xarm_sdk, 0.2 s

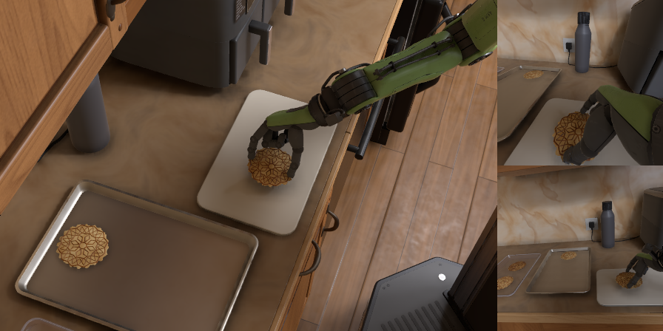R 459 -295 967, 42 31 -85, 61 -79 1, 51, tips 15 2 125, 15 90 125, 6 45 63, -10 42 56. Camera 891 469 2169, -26 -52 -81, -91 41 3
arm.set_servo_cartesian([458.8, -295.0, 966.9, 179.5, -31.4, 38.0])
arm.set_gripper_position(449)
arm.move_thumb(15.5, 1.8, 124.9)
arm.move_index(15.3, 89.9, 125.4)
arm.move_middle(6.0, 45.0, 62.9)
arm.move_ring(-10.1, 42.3, 56.4)

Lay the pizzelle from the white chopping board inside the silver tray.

arm.set_servo_cartesian([499.8, -271.3, 976.9, 179.2, -31.8, 40.1])
arm.set_gripper_position(317)
arm.move_thumb(15.4, 12.2, 124.8)
arm.move_index(15.4, 80.2, 125.5)
arm.move_middle(6.0, 45.1, 62.8)
arm.move_ring(-10.1, 41.5, 56.8)
